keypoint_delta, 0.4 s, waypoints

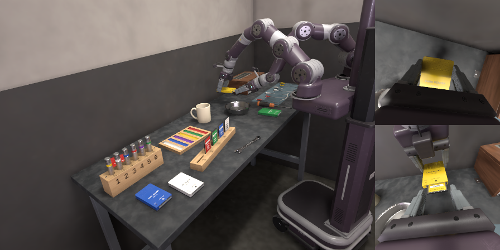R 284 434 1414, -74 39 54, 59 1 81, 61. L 183 430 1483, -28 94 21, 60 0 80, 72. Base. Camera 531, -5 41 91, 99 12 0

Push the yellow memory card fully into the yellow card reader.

R505509496510486523481485483 L500500500494500493506500508 B500500500
